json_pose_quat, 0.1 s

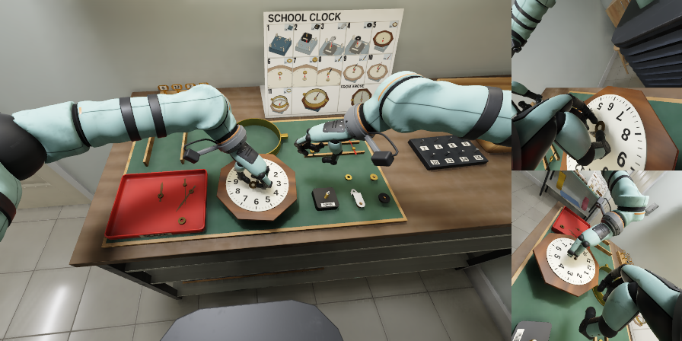R 447 -169 133, 0 0 -100, 50 87 1, 18, tips 14 19 90, 14 61 91, 5 36 62. L 428 -31 74, 0 -1 -100, 49 87 -1, 6, tips 14 -27 90, 15 -55 91, 5 -37 56. Base. Head -5 46. Camera 148 -8 521, 58 -6 -81, -8 -100 1
{"right": {"position": [0.447, -0.169, 0.133], "rotation": [0.002, 0.257, 0.966, 0.002], "gripper": 0.018, "thumb": [0.014, 0.019, 0.090], "index": [0.014, 0.061, 0.091], "middle": [0.005, 0.036, 0.062]}, "left": {"position": [0.428, -0.031, 0.074], "rotation": [0.001, -0.256, -0.967, 0.003], "gripper": 0.006, "thumb": [0.014, -0.027, 0.090], "index": [0.015, -0.055, 0.091], "middle": [0.005, -0.037, 0.056]}, "base": [0.000, 0.000, 0.000], "head": [-0.086, 0.801]}

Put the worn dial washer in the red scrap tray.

{"right": {"thumb": [0.014, 0.018, 0.090]}, "left": {"position": [0.426, -0.024, 0.080], "rotation": [0.001, -0.251, -0.968, 0.003], "gripper": 0.005, "thumb": [0.015, -0.028, 0.089], "index": [0.015, -0.054, 0.090]}}
